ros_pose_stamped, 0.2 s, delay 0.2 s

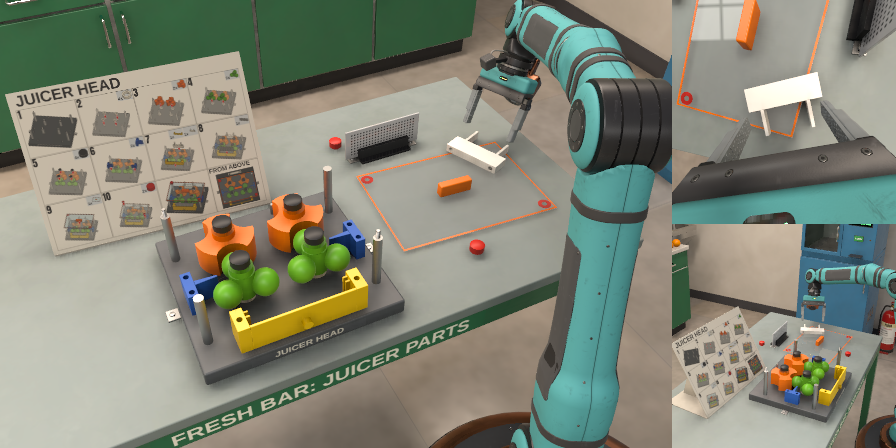R 653 -258 64, -15 40 -90, 94 35 0, 98. Base. Camera -252 559 884, 66 -32 -68, -45 -89 -1
pose: {position: {x: 0.6534, y: -0.2576, z: 0.0644}, orientation: {x: -0.558, y: -0.800, z: -0.125, w: 0.182}}
gripper: {position: 0.0976}
base: {forward: 0.0000, left: 0.0000, turn_left: 0.000}

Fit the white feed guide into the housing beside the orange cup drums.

pose: {position: {x: 0.6532, y: -0.2578, z: 0.0272}, orientation: {x: -0.555, y: -0.796, z: -0.137, w: 0.200}}
